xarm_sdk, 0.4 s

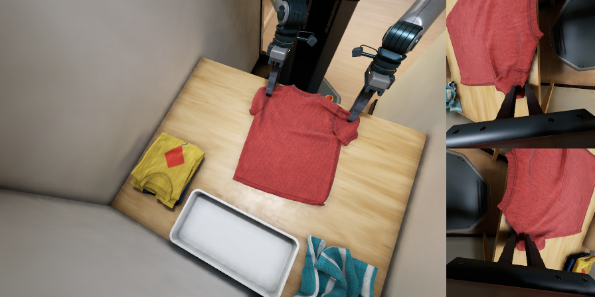R 283 -102 28, 46 -7 -88, 88 -6 47, 24. L 318 197 27, 46 -7 -88, -88 6 -47, 24. Camera 789 -23 812, -27 -21 -94, -31 94 -12
right.set_servo_cartesian([283.3, -102.2, 27.8, 152.0, 1.9, 84.9])
right.set_gripper_position(158)
left.set_servo_cartesian([317.9, 196.9, 27.4, -152.1, -2.1, -95.2])
left.set_gripper_position(157)

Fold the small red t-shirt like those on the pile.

right.set_servo_cartesian([286.4, -102.2, 42.7, 154.2, 1.6, 85.0])
left.set_servo_cartesian([321.5, 196.7, 42.4, -154.2, -1.7, -95.2])
